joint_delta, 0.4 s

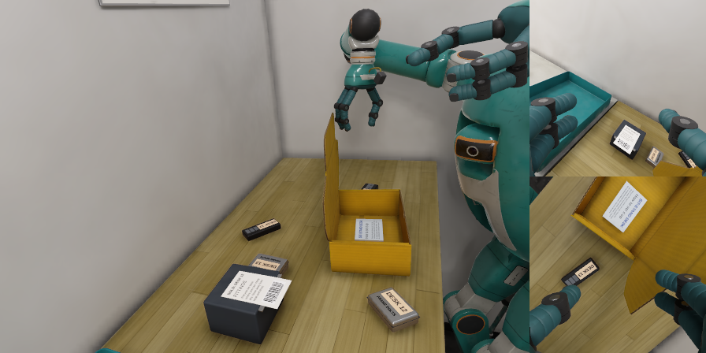R joints 109 65 -55 123 109 -99 59, 377 -120 266, 10 6 -99, 88 46 12, 69, tips 0 -44 145, 12 43 146, -12 43 146. L joints 35 84 52 143 -105 100 -28, 379 363 456, 95 6 -29, 12 -97 20, 76, tips 0 47 145, 12 -46 146, -12 -46 146. Torso joints 445. Base. Camera 554 785 522, 9 -92 -39, -99 -4 -13

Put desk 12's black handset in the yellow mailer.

R479515504347436482136500t500499500i500501500m500500500 L502503501499502501501499t500500500i500500500m500500500 T499 B500500500
